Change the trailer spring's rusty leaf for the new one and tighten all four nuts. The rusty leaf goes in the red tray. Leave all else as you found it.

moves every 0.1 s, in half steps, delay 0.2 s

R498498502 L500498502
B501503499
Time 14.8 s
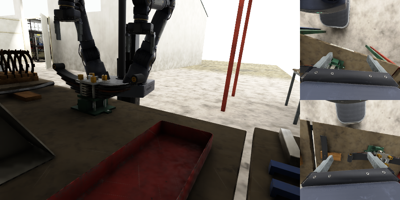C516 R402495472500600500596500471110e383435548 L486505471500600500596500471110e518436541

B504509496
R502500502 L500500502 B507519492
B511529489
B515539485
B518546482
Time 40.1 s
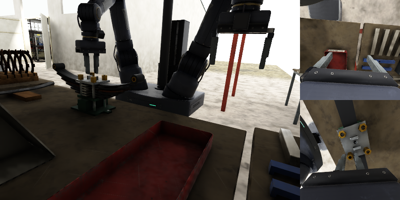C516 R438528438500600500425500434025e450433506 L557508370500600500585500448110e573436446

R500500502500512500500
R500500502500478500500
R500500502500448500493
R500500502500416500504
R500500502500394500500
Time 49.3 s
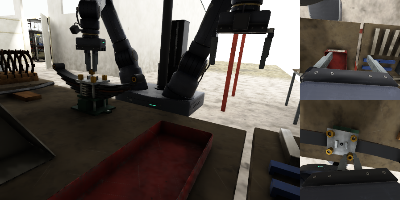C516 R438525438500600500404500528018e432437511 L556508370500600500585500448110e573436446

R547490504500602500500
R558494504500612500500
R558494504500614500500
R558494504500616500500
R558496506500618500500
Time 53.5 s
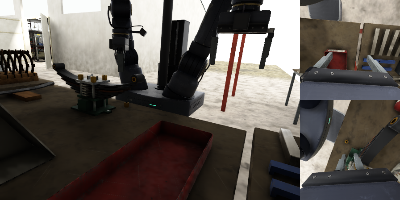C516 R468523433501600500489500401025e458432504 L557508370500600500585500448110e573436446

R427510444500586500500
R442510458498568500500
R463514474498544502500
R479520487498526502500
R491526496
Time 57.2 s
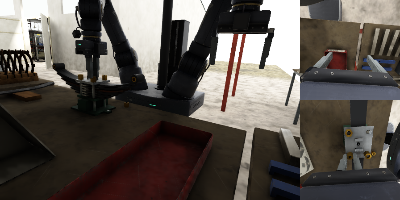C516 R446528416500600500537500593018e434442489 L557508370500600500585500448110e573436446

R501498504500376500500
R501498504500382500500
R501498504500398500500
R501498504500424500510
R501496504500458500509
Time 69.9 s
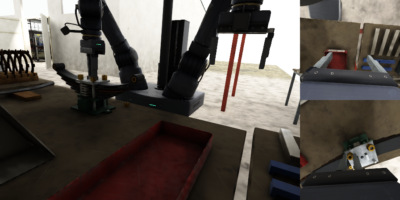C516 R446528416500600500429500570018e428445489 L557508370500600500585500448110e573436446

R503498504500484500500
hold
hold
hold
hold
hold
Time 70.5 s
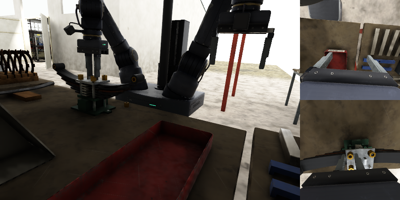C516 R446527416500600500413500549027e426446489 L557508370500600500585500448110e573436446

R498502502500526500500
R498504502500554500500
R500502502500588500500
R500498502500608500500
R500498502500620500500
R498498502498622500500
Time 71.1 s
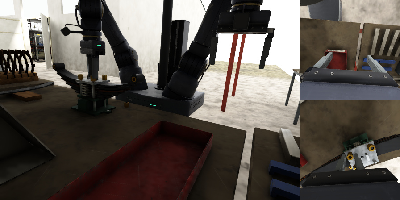C516 R446528416500600500443500582027e428445489 L557508370500600500585500448110e573436446

R500498502498622500500
R500498502500624500500
R500500502500622500500
R500500502500624500500
R500498502500624500500
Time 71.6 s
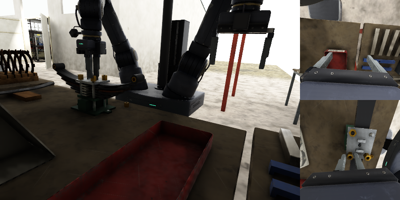C516 R446528416500600500545500589027e434442489 L557508370500600500585500448110e573436446

R498498502500622500500
R500498502500624500500
R501500504500622500500
R500500502498622500500
R498500502498624500500
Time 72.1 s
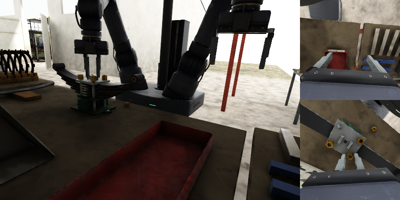C516 R446528416500600500600500502027e441440488 L557508370500600500585500448110e573436446

R500498502500624500500
R501498504500624500500
R500498502500622500500
R498498502498624500500
R498498502498624500500
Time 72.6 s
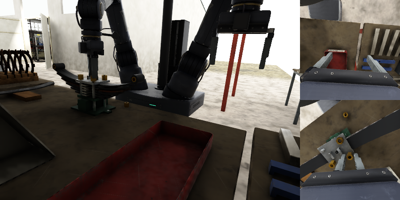C516 R446528416500600500548500412027e448438488 L557508370500600500585500448110e573436446

R501500504500620500500
R500500502500622498500e541500493
R500498502500620500485
R498498502498602500500
R498498502500574500500
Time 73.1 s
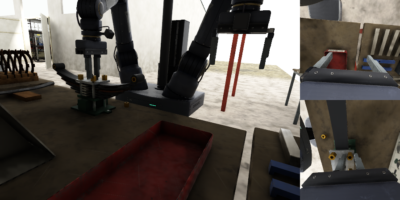C516 R446528416500600500445500417027e456437487 L557508370500600500585500448110e573436446

R498500502500540500500
R500498502500510500500
R501498504500478500500
R498498502500448500500
R498500502500416500500
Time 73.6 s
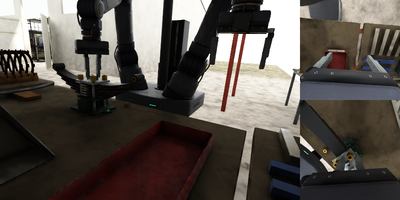C516 R446528416500600500415500447027e462437486 L557508370500600500585500448110e573436446

R498500502500392500500
R498500502500380500500
R498500502500382500493
R498500502500378498504
R498500502500378498500
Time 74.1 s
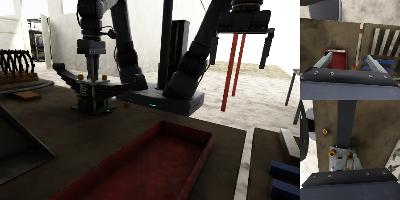C516 R446528416500600500481500402018e455437487 L557508370500600500585500448110e573436446

R498500500500380500500
R498500500500380500500
R498500500500378500500
R500500500498378500500
R500500500498380500500
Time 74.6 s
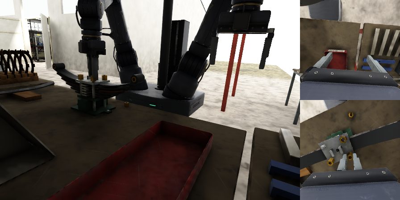C516 R446528417500600501578500437018e447438488 L557508370500600500585500448110e573436446

R500500500500378500500
R500500500500382500500
R500500500500380498500
R500500500500378498500
R500500500500378500500
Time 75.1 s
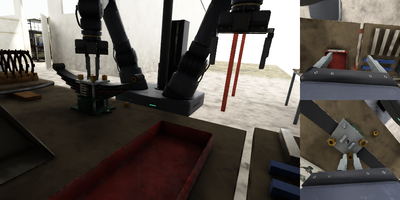C516 R446528417499600500593500537018e440440489 L557508370500600500585500448110e573436446

R500500500498380500500
R500500500498380500500
R500500500500378500500
R500500502500382500500
R500500502500402498500
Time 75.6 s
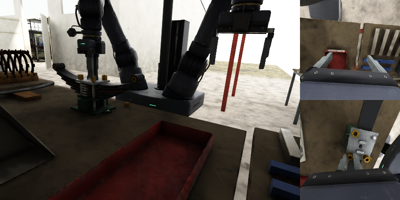C516 R446528416499600500513500599018e433442489 L557508370500600500585500448110e573436446

R500500502500426498510
R500498502500460500509
hold
hold
hold
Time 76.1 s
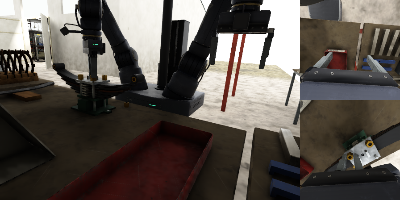C516 R446528416499600500450499586028e429445489 L557508370500600500585500448110e573436446

hold
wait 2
R500500502500524500500
R500502502500552500500
R500502502498582500500
R500500502498602500500
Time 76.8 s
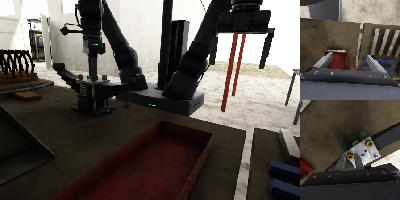C516 R446528416499600500455500589027e429445489 L557508370500600500585500448110e573436446

R500498502500616500500
R500498502500620500500
R500498502500618500500
R501498504498616500500
R500498502498618500500
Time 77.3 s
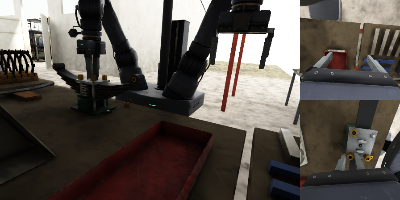C516 R446528416499600500540500592027e434442489 L557508370500600500585500448110e573436446

R500500502500618500500
R500500502500616498500
R500500502500618500500
R499498504500618500500
R500498502500616500500
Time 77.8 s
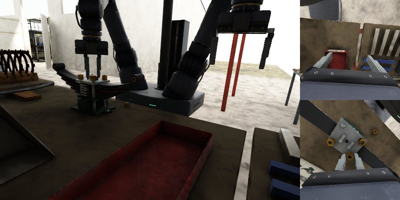C516 R446528416500600500599500512027e440440489 L557508370500600500585500448110e573436446

R500498502500616500500
R500498502500616500500e534492496
R498498502498618500500
R498498502498620500500
R501500504500618500500
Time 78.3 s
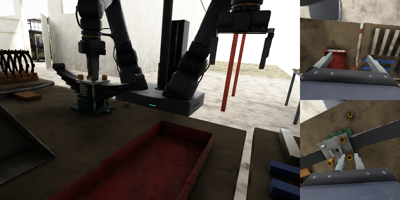C516 R446528416500600501561500421027e447438488 L557508370500600500585500448110e573436446

R500500502500614500485
R500500502500598500500
R498498502500574500500
R498498502500538500500
R498498502498510500500
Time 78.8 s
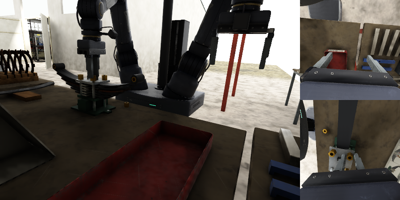C516 R447528416500600500466500406025e455437487 L557508370500600500585500448110e573436446

R498498502498478500500
R498498502500450500493
R498498502500418500504
R498498502500396500500
R498498502500384500500
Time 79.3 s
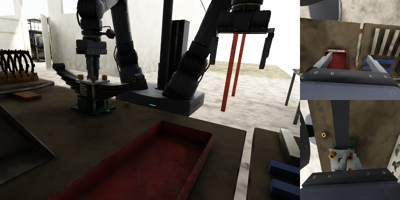C516 R447528416500600500466500406018e455437487 L557508370500600500585500448110e573436446

R498498500500384500500
R498498500500382500500
R498498500500380500500
R498498500500380500500
R500498500500384500500
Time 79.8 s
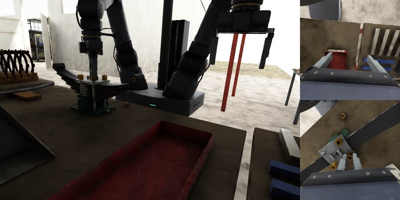C516 R447528417500600500558500418018e448438488 L557508370500600500585500448110e573436446

R500498500498382500500
R500498500498382500500
R500498500500380500500
R500498500500382498500
R502498500500384498500
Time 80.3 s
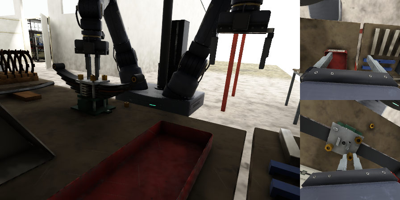C516 R446528417499600500600500509018e441440489 L556508370500600500585500448110e573436446

R502498500500382500500
R502498500500380500500
R502498500500380498500
R502496500500384498500
R502496502500382498500
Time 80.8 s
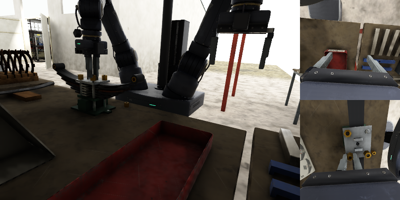C516 R446528417499600501542500591018e434442489 L556508370500600500585500448110e573436446

R502496502500382498500
R502496502500382500500
R502496502500384500500
R502494502500386498500
R502494502500404498500
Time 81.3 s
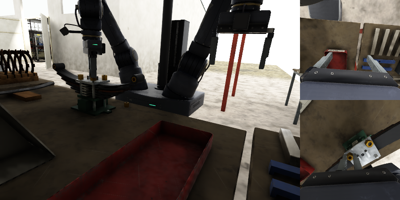C516 R446528416499600500444500583018e428445489 L556508370500600500585500448110e573436446

R503494504500430500500
R501498504500460500500
hold
hold
hold
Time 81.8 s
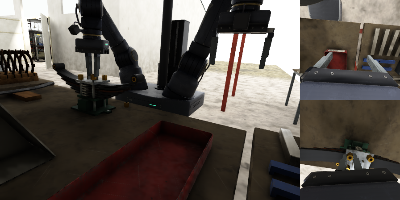C516 R446527416499600500403500524018e424447488 L557508370500600500585500448110e573436446

R500484502500510500500
R503470504500520500500
R511464506500538500500
R523472512500558500500
R538482518500582500500
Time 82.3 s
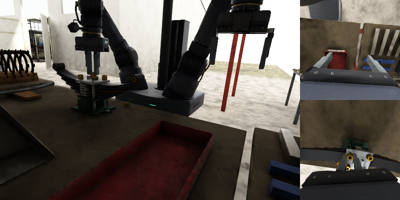C516 R446524416500600500404500529018e424447489 L557508370500600500585500448110e573436446

R553488523500600500500
R561494526500610500500
R564494527500616500500
R564494529500618500500
R562494528500616500500
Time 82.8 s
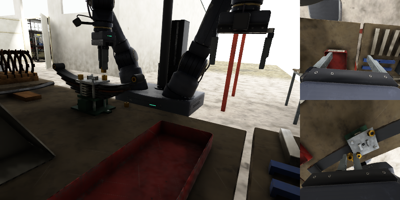C516 R457520420500600500448500585018e432442492 L557508370500600500585500448110e573436446

R561496526500616500500
R561500526500616500500
R558508526500616500500
R553518525500618500500
R547536522500618498500
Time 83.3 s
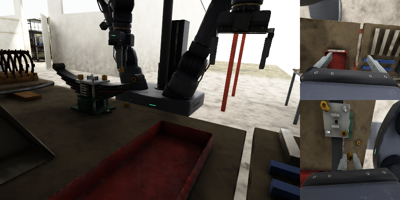C516 R473520426499600500546500589018e442437494 L557508370500600500585500448110e573436446

R540552517500614498500
R529574513500614500500
R522590510500614500500
R516594509498600500500e553508466
R512586508498578500500
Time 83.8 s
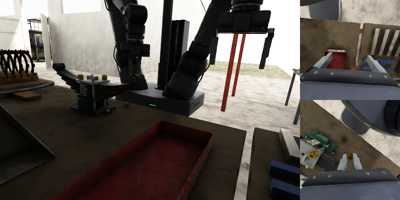C516 R485531431500600501600500506018e452436492 L557508370500600500585500448110e573436446

R507580507498548500500
R503572504500522500500
R498554502
R498536502
R500524502498500498500
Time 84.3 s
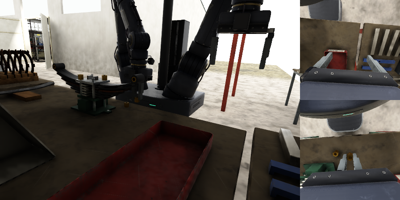C516 R488553432500600501586501449018e463439481 L557508370500600500585500448110e573436446

R501520504
R498512502
R498504502500500500514
hold
R500500502
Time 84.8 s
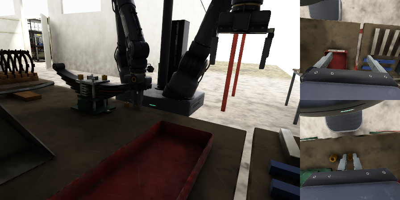C516 R487560432500600500586500449018e464442477 L557508370500600500585500448110e573436446

hold
hold
hold
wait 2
R498482502500502500500
R498460502500506500493
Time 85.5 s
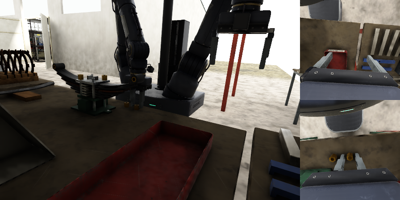C516 R487560432500600500586500449032e464442477 L557508370500600500585500448110e573436446

R494430501498516500500
R490410502500526500500
R482388499500542500500
R473376499500552500500
R461382499500556500500
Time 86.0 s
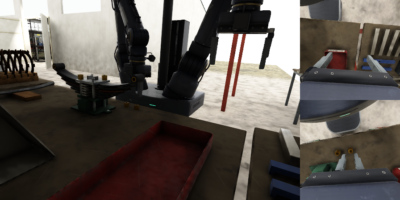C516 R486545432500600500578500438025e462437485 L557508370500600500585500448110e573436446

R447402497500552500500
R421436492500550500500
R397466490500548500500
R378492487502544502500
R370504487500540502500
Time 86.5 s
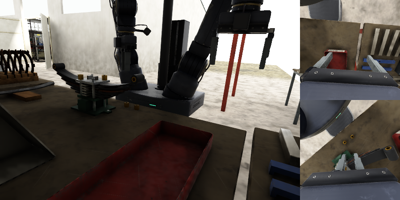C516 R472521430501600499542499409025e456433501 L557508370500600500585500448110e573436446

R368510487500540500500
R378508489500536500500
R395508492500532500500
R422508494500524502500
R451512497498514502500
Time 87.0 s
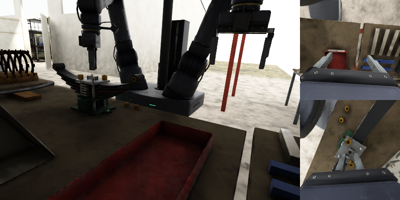C516 R440522427501600500508500400025e449434500 L557508370500600500585500448110e573436446

R473518499498508502500
R490524500
R496526501
R500516502
R501504504500500500484
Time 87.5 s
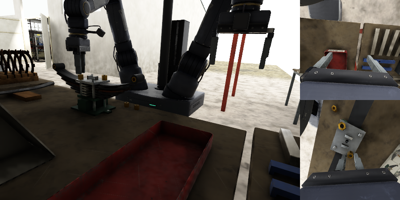C516 R431527426500600500498500400025e446436496 L557508370500600500585500448110e573436446

hold
R500498502
hold
hold
hold
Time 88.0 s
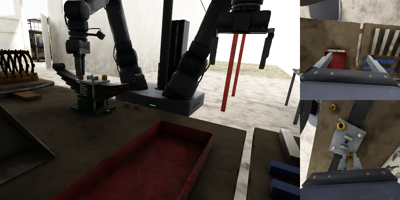C516 R431529426500600500498500400018e446436495 L557508370500600500585500448110e573436446

R501498504500474500500
R501498504500444500500
R501498504502408500500
R501498504502386500500
R501498504502374500500
R501498504500376500500
